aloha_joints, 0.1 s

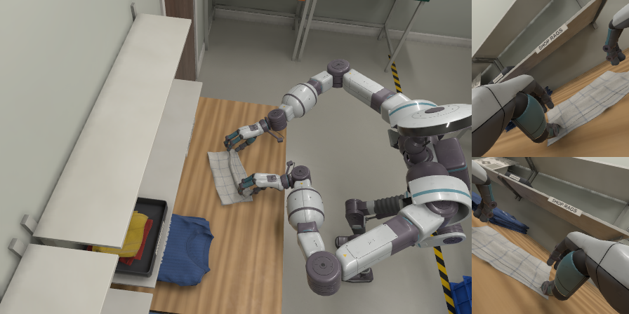R joints 103 58 -82 110 10 -27 70, 853 -161 826, 53 25 -81, 72 35 59, 40, tips 21 28 153, 30 88 155, 6 88 154. L joints 116 37 -101 122 3 -97 103, 769 69 825, 57 13 -81, -79 -19 -59, 38, tips 21 -29 153, 30 -87 154, 6 -88 155. Torso joints 293. Base. Camera 828 881 2194, 1 -59 -81, -99 -10 7
[2.021, 0.645, -1.767, 2.134, 0.048, -1.691, 1.799, 0.32, 0.021, -0.029, 0.153, 0.030, -0.087, 0.154, 0.006, -0.088, 0.155, 1.801, 1.012, -1.430, 1.913, 0.169, -0.478, 1.229, 0.33, 0.021, 0.028, 0.153, 0.030, 0.088, 0.155, 0.006, 0.088, 0.154, 0.293, 0.000, 0.000, 0.000]

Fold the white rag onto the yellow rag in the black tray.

[2.014, 0.642, -1.765, 2.151, 0.043, -1.712, 1.798, 0.33, 0.021, -0.027, 0.153, 0.030, -0.088, 0.154, 0.006, -0.089, 0.155, 1.790, 1.029, -1.423, 1.933, 0.163, -0.481, 1.232, 0.34, 0.021, 0.027, 0.153, 0.030, 0.088, 0.155, 0.006, 0.089, 0.154, 0.293, 0.000, 0.000, 0.000]
